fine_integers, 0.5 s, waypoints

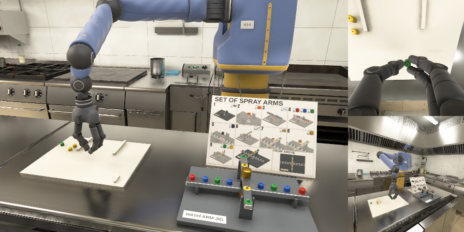R 758 -685 94, 0 -1 -100, 13 99 -1, 7, tips 0 -16 177, 15 15 178, -15 13 178. Base. Camera 1563 -193 565, -92 -17 -36, -18 98 0
75753,-68542,9436,-2045,-31316,129,704,0,-1564,17673,1517,1478,17793,-1517,1301,17845,0,0,0

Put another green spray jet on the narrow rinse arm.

80506,-55487,10436,-2527,-31303,-39,0,0,-1323,17599,1517,1307,17744,-1517,1072,17775,8,58,3
